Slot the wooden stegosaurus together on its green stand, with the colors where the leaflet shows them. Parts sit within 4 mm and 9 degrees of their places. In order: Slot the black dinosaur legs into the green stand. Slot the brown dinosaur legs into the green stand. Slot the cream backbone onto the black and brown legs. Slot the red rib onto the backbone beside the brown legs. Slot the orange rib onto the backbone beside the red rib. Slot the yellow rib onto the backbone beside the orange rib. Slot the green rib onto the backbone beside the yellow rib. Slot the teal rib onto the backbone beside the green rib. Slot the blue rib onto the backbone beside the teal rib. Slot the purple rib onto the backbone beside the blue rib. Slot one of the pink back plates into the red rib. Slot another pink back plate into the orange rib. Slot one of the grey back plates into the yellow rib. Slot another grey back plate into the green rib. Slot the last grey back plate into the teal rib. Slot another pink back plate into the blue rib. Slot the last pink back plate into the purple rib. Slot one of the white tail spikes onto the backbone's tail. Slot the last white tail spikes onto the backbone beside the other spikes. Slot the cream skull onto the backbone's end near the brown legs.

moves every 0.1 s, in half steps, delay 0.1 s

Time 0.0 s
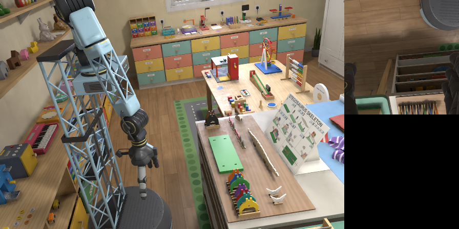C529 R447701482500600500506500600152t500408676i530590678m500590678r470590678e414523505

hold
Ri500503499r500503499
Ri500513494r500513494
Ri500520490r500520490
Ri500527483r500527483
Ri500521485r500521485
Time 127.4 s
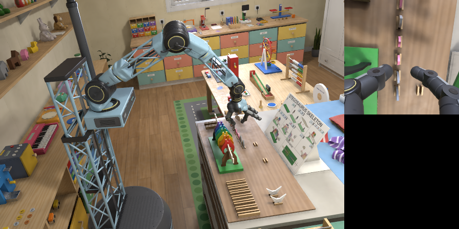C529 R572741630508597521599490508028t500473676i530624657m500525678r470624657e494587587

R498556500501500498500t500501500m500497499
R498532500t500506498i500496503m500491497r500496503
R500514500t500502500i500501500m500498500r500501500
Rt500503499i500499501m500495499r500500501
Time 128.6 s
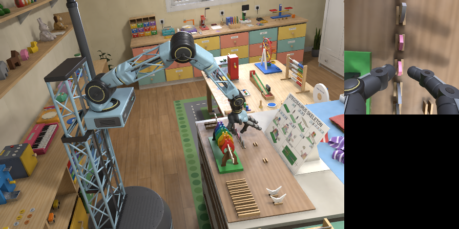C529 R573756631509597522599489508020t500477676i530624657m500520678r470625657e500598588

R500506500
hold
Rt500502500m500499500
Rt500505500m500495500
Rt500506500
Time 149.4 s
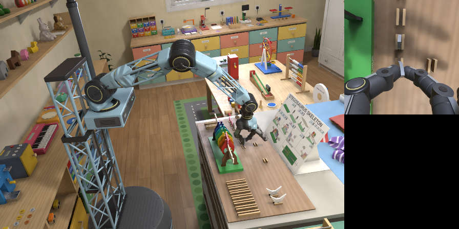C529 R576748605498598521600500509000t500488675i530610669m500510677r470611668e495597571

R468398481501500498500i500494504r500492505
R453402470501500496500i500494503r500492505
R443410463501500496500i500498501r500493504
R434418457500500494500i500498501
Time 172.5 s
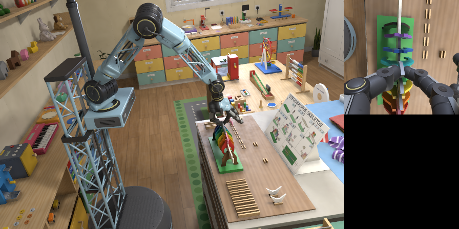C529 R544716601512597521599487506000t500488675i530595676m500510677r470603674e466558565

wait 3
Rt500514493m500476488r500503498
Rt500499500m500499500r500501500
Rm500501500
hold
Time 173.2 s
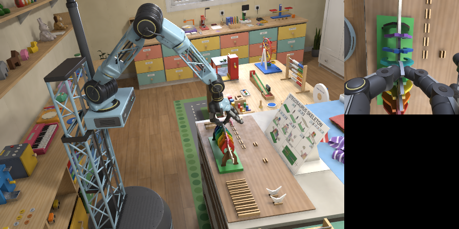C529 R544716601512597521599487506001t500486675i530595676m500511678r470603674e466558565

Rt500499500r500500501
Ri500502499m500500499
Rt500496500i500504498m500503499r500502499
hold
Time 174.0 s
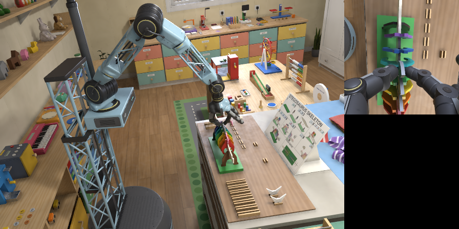C529 R544717601512597521599487506011t500482675i530605671m500516677r470610669e466558565

R503444514t500496501i500514490
R513442534i500511492m500502500r500509493
R522472563t500499500i500507494m500501500r500505496
R534512584r500504496
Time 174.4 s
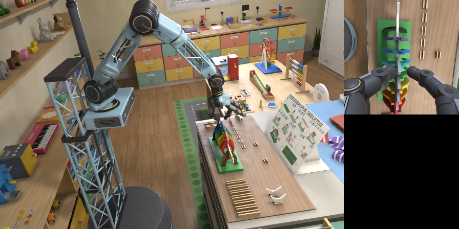C529 R545706605512597521599486506018t500478676i530623658m500520678r470621660e463553570

R536544596500498502500i500502498
R538554602i500503497r500502498
R536554600t500499500
R535552600i500505496
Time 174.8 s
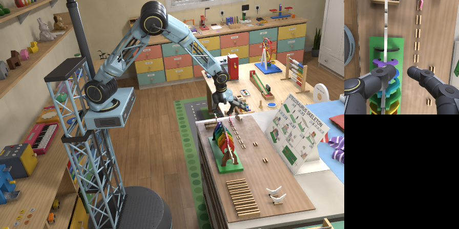C529 R552715624510597522599488507018t500478676i530621660m500520678r470624657e476561582

R537552600i500503497
R537554600i500504496
R537554600500498500500i500502498
R537552600i500501499
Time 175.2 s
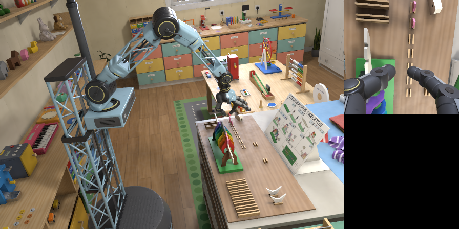C529 R560726644510597522599488507019t500477676i530624657m500520678r470624657e487572597

R537554598e544562567
R535554598
R529560581
R520566555
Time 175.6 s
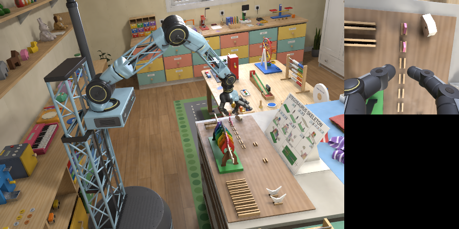C529 R567737664509597522599489508019t500477676i530624657m500520678r470625657e495585610

R511562526
R504546509
R500526500
R500512498
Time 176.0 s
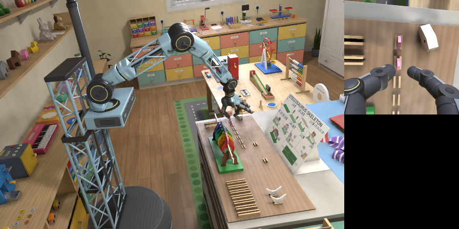C529 R569748670509597522599489508019t500477676i530624657m500520678r470625657e499593614

R501502498500500500500
hold
hold
R500520500
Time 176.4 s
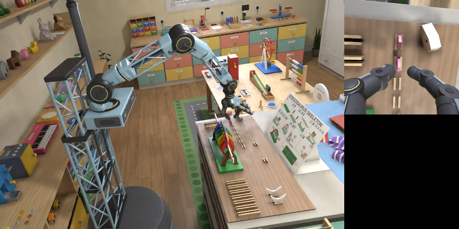C529 R569749669509597522599489508019t500477676i530624657m500520678r470625657e499593614

R500540500
R498548499
R498534499
R500516500
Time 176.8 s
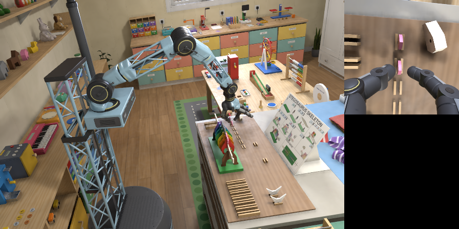C529 R569756669509597521599489508019t500477676i530624657m500520678r470625657e501599615

hold
hold
Rt500502500m500498500
Rt500505500m500495500
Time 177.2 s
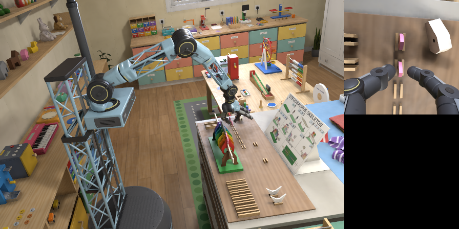C529 R569757669509597522599489508019t500477676i530624657m500520678r470625657e501600615

Rt500505500
Rt500505500m500495500
Rt500505500m500495500
Rt500505500m500495500
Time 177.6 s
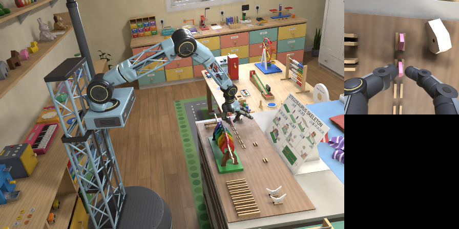C529 R569757669509597522599489508009t500483676i530624657m500515678r470625657e501600615

Rt500505500m500495500
Rt500501500m500499500
Rt500511495i500497503m500483492r500497503
Rt500521489i500493506m500467481r500493506
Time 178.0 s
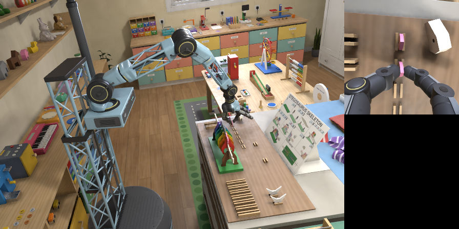C529 R569757669509597522599489508003t500486676i530624657m500512679r470625657e501600615

R498496500t500529483i500493506m500457471r500493506
R500478498i500492506m500459472r500492506
R499456496i500492506m500458472r500492506
R495430489i500492506r500492506
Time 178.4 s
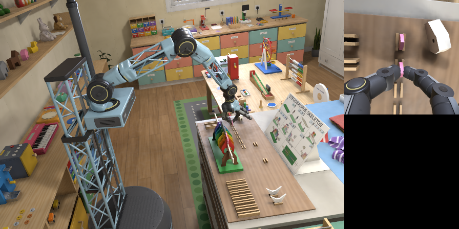C529 R569754669509597522599489508000t500488675i530616664m500510677r470616664e500596615

R488416476i500492505r500492505
R480414453i500492505r500492505
R471422433i500492505r500492505
R465434420i500492505r500492504
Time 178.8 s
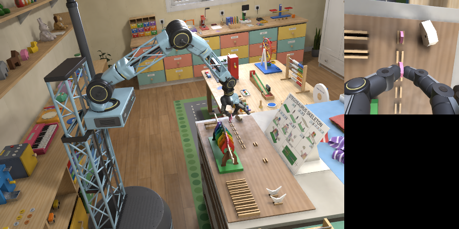C529 R566739663510597521599488508000t500488675i530606671m500510677r470606671e493582608

R464442412
R463446408
R463446408i500499500r500495502
R461446409e452450425
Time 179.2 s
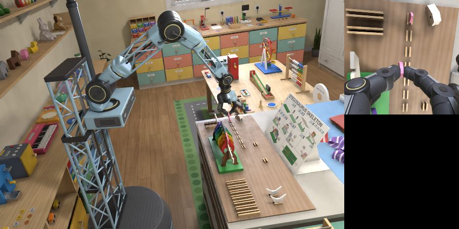C529 R559727646510597522599488508000t500488675i530599675m500510677r470599674e484569594

R461448409500500502500
R461448409i500498501
R461448409
R461448411
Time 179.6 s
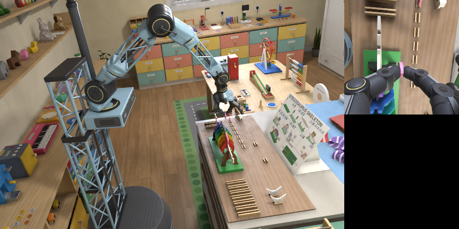C529 R551716628510597522599488508000t500488675i530598675m500510677r470595676e473559581

R464452412500502502500
R472470429
R478492446
R489512472
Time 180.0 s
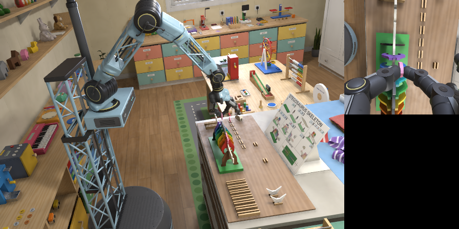C529 R544708612510597522599488507000t500488675i530597676m500510677r470595676e464554571

R495520489
R500516500
hold
hold
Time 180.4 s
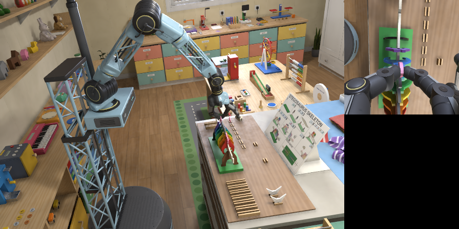C529 R543711609510597522599489507000t500488675i530597676m500510677r470595676e465555570

hold
R500502500
R500508500498500499500
R500512500
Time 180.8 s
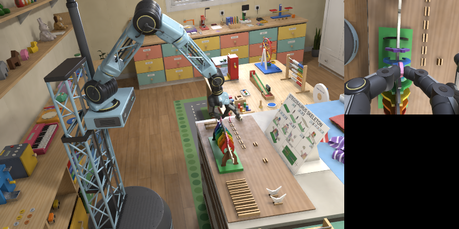C529 R543711609510597522599488507000t500488675i530597676m500510677r470595676e466555571

R498512500
R498510500
R500510500
R500510502
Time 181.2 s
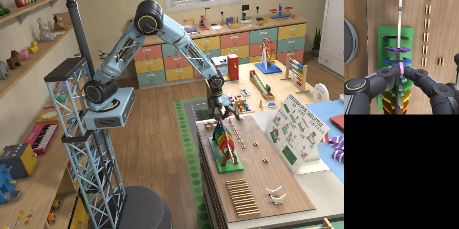C529 R543714609510597521599488507000t500488675i530597676m500510677r470595676e467556571

R500510500
R500510500
R500510500
R500510500
